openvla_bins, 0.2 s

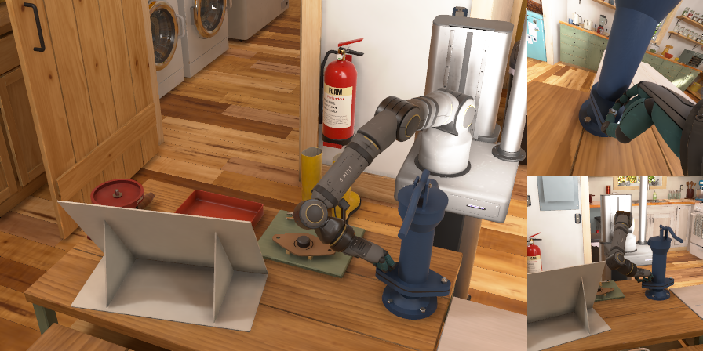R 270 208 1470, 47 59 65, 69 21 -69, 3, tips 17 27 90, 15 48 92, 5 37 54. Base. Camera 1035, -2 -85 -53

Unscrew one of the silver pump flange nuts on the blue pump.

128 128 128 129 128 127 0 129 123 129 128 132 130 128 128 128 128 128 128
